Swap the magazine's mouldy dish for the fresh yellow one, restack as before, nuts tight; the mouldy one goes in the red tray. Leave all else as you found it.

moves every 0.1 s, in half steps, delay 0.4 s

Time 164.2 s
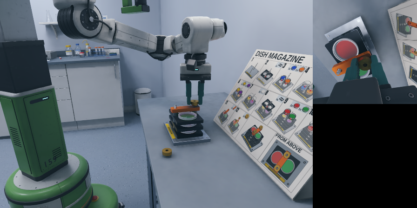C519 R531562418500600500600500490027e505520495

R500498500500598500500e510438512
R500498500500618500500
R500498500500620500500e503474506
R500498500500620500500
R500498500500620500500e504476501
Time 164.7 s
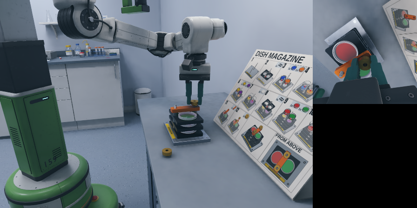C519 R531562418500600500594500466025e506516496

R500498500500618500500
R500498500500618500500e503478503
R500498500500618500500e500492503
R500498500500616500500
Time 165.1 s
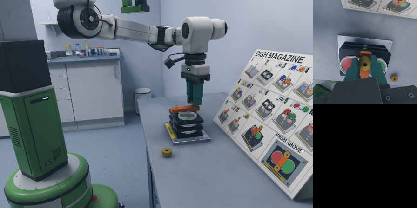C519 R531562418500600500533500406025e507509497

R500498500500614500500
R500498500500612500500e499502501
R500498500500612500500
R500498500500614500500e499504501
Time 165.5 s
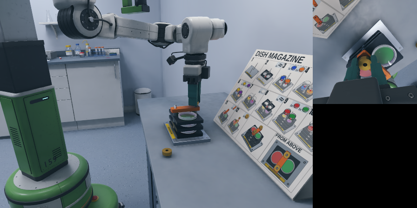C519 R531562418500600500448500414025e508506497

R500498500500614500500
R500498500500614500500
R500498500500616500500e501496499
R500498500500618500500
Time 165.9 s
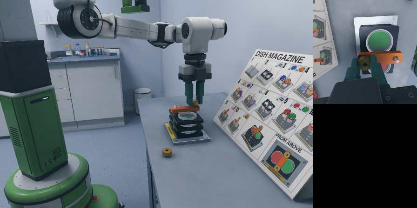C519 R531562418500600500402500482025e507506498

R500498500500616500500e500508497
R500498500500616500500
R500498500500614500500
R500498500500614500500e501498499
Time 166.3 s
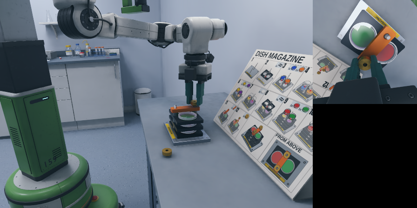C519 R531562418500600500422500562025e507505498

R500498500500614500500
R500498500500614500500e500504500
R500498500500596500515
R500498500500552500510
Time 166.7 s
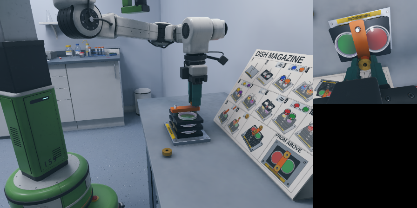C519 R531562418500600500496500600025e507506497

R500498500500516500500
hold
hold
hold
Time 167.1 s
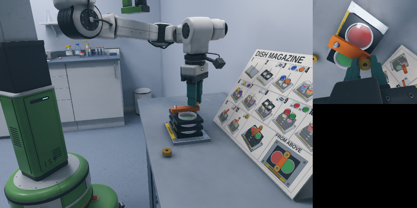C519 R531562418500600500565500576025e508506497

R499500501500482500500
R499500501500436500500
R500500500500398500500
R499500499500382500500e497520497
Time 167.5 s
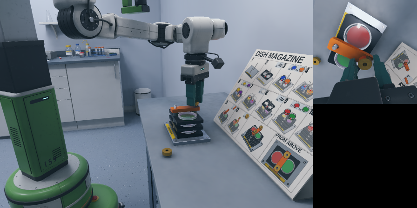C519 R531562418500600500567500575035e508506497

R500500500500380500500
R500500500501380499500
R500500500500382500500e497520497
R499498499500382500500
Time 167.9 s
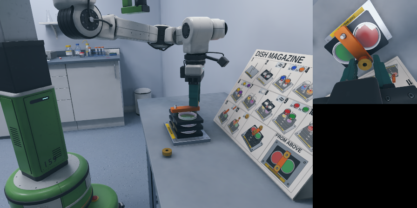C519 R531562418500600500520500598035e507508497

R500498500500380500500
R500500500501380501500
R500500500501380501500e497524494
R499500499500382500500
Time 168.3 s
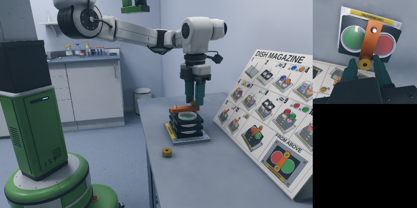C519 R531562418500600500436500577035e506513497

R497500500500382500500
R500500500500380500500
R500500500500382500500e495530487
R500498500500388500500e501504496
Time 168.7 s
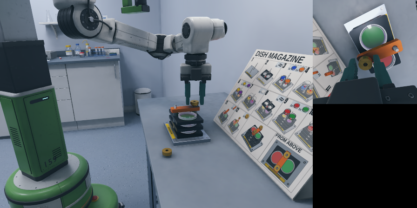C519 R531562418500600500400500498035e506519495

R500498500501390501500e504494498
R500500500501392501500e501502499
R499500499500392500500e501494501
R500500500500392500500e500498500
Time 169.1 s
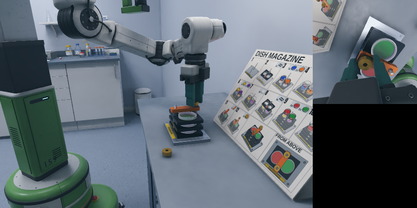C519 R531562418500600499438500422035e504526493

R500498500500392500500e499506499
R500500500500390500500e500498500
R499500501500388500500
R499500501500388500500e499500501
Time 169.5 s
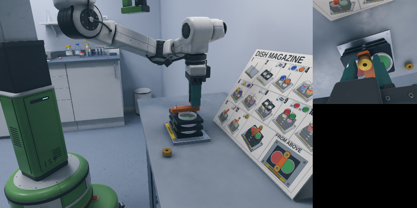C519 R531562418500600500514500401035e504525493

R499500499500390500500e501494501
R500498500500412500482
R500500500500454500500
hold
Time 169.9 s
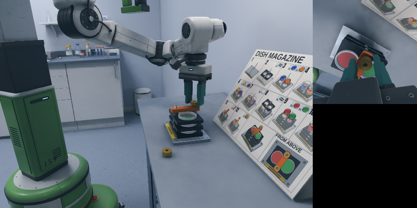C519 R531563418500600500582500443035e504526493

hold
hold
hold
R499498499500522500500e508462515
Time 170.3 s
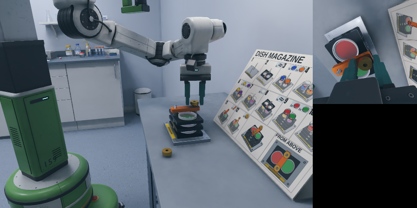C519 R531562419500600500600500490035e504527493

R499498499500568500500e517414526
R500498500500604500500e515420519
R500498500500616500500
R500498500500618500500e506470503
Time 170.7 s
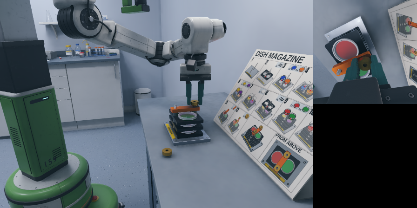C519 R531562419500600500599500488026e504527493

R500498500500618500500
R500498500500618500490
R500498500500618500500e504476501
R500498500500618500500
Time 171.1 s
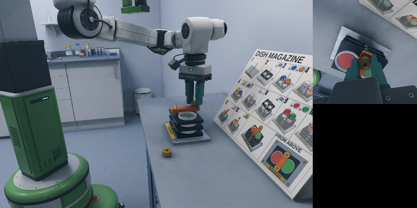C519 R531563418500600500565500424025e506513497

R500498500500618500500e503476503
R500498500500618500500e500492503
R500498500500618500500
R500498500500618500500
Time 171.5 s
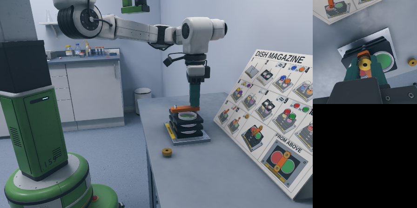C519 R531563418500600500482500402025e507508497

R500498500500618500500e500500500
R500498500500616500500
R500498500500616500500e500504500
R500498500500618500500
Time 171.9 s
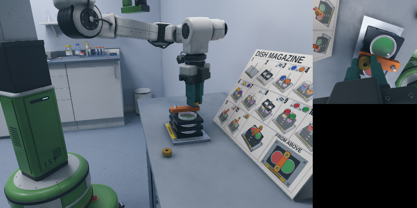C519 R531563418500600500413500451025e507506497

R500498500500618500500e500502500
R500498500500618500500
R500498500500618500500
R500498500500618500500e499502501
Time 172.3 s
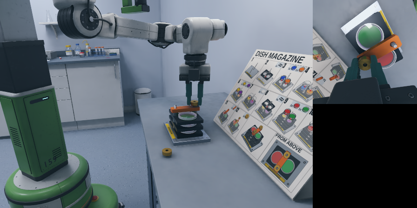C519 R531563418500600500406500535025e508506497

R500498500500618500500
R500498500500618500500e499504501
R500498500500618500500
R500498500500600500514
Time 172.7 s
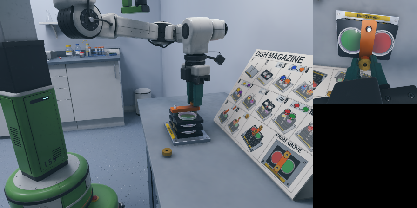C519 R531563418500600500467500595025e508505497

R500498500500560500510e499504501
R500498500500526500500
hold
R500498500500502500500
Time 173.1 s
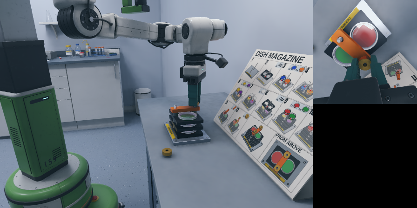C519 R531563418500600500551500586025e508506497

hold
hold
hold
hold
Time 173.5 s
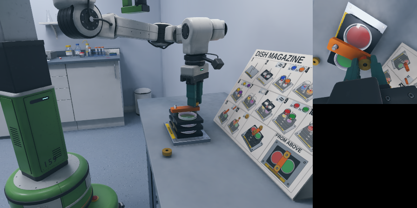C519 R531563418500600500566500575025e507506497

hold
R499500501500452500500
R499500501500402500500
R499500499500382500500
R499500499500380500500
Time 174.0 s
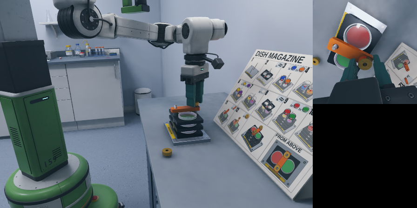C519 R531563418500600500566500575035e507506497

R500500500500380500500
R500500500500382500500e496522499
R500500500500382500500
R499498501500380500500
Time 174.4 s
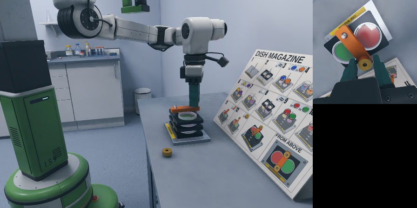C519 R531563418500600500515500599035e507510497

R500498500500380500500
R500500500501382501500e497524494
R499500499501382501500
R499500499500382500500
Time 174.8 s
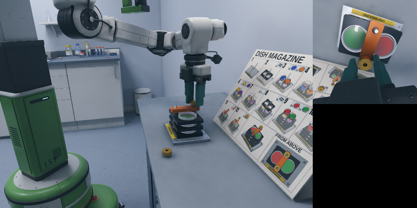C519 R531563418500600500433500574035e506515496

R500500500500384500500
R500500500500388500500e497516494
R500500500500392500500e503494497
R499498501501392501500
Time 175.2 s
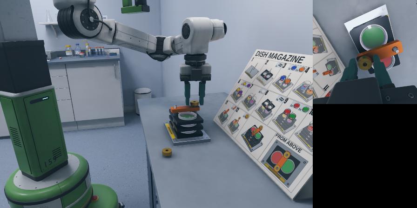C519 R531563418500600500400500494035e505522495

R500498500500392500500e500504497
R500500500500392500500e501492501
R500500500500392500500
R500500500500392500500e501496501
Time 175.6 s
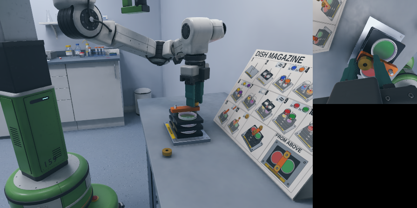C519 R531563418500600500438500422035e504525494

R499500499500392500500e501494501
R499498501500392500500e499504499
R499500499500390500500e500500500
R500498500500388500500e500504500
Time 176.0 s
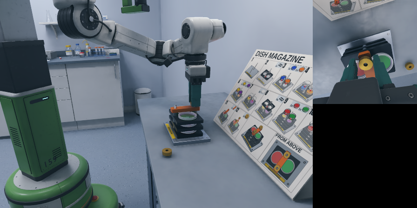C519 R531563419500600500514500401035e504527493

R500498500500392500482
R500500500500430500500
R500500500500474500500
hold
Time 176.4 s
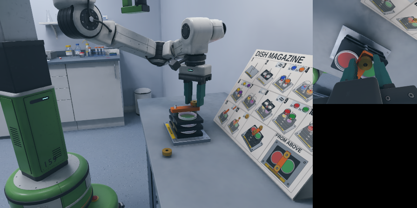C519 R531563418500600500581500442035e504526493

hold
hold
R500500500500508500500e503482508
R499500499500550500500e514422529
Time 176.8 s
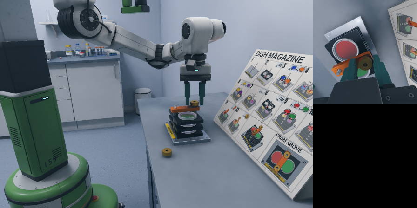C519 R531563418500600500600500490032e503529492

R500500500500594500500e521382533
R499500501500616500500e515408519
R499498501500620500500
R499498501500620500500e504474501
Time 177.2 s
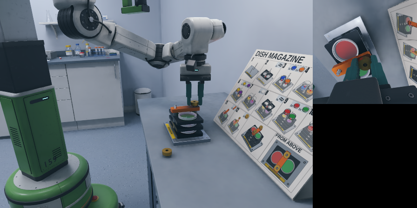C519 R531563418500600500599500488026e504528492

R500498500500620500500
R500498500500620500500e504476501
R500498500500618500500
R500498500500616500500e501498499
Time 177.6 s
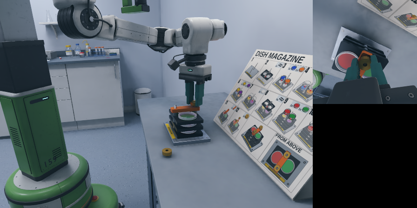C519 R531563418500600500562500422025e507510497

R500498500500614500500
R500498500500614500500
R500498500500614500500
R500498500500614500500e500500500
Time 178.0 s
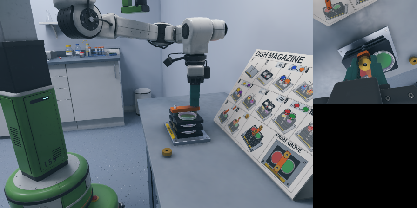C519 R531563418500600500478500402025e507506497

R500498500500614500500
R500498500500614500500
R500498500500614500500e499506501
R500498500500614500500
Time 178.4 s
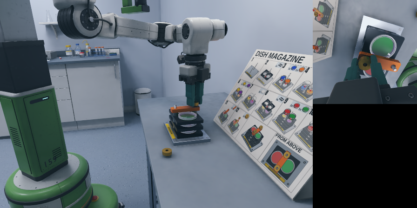C519 R531563418500600500412500452025e508505497

R500498500500614500500
R499498501500614500500e497504503
R499498501500612500500
R499498501500614500500e497504503
